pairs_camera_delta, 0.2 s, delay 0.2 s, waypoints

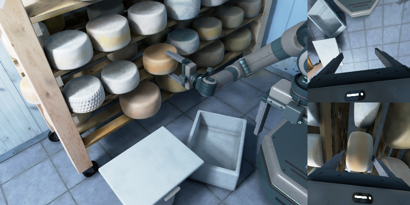R 75 -196 1226, -63 -50 60, 7 73 68, 110. L 324 107 611, 8 73 68, 62 50 -60, 128. Camera 1271, -7 -73 -68

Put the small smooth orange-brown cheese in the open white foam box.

R: position x=-20 y=-14 z=+16 rotation rx=-0.2 ry=-0.3 rz=-0.1 | L: position x=+0 y=+0 z=-1 rotation rx=+0.0 ry=-0.1 rz=+0.0
